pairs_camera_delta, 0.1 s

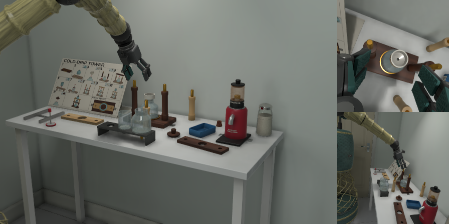R -131 -161 1891, 28 73 62, 88 6 -46, 81. Camera 631, 0 -96 -30

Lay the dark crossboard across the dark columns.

position x=+26 y=+17 z=-26 rotation rx=-3.3 ry=-8.1 rz=-2.6
